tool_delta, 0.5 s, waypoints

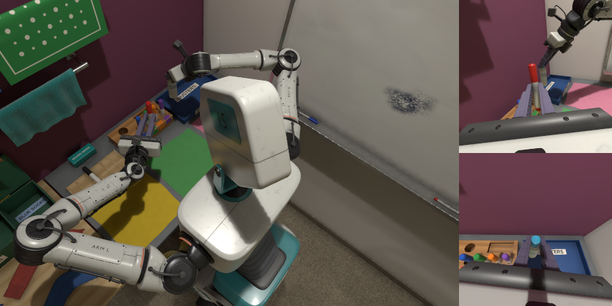R -164 844 883, -48 71 51, 73 0 68, 23. L -217 842 659, 5 17 98, 100 0 -5, 17. Base. Camera 1799, 7 85 53, 100 -8 0

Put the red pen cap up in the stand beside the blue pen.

R500500500500500500477 L458421473543521496483 B500500500
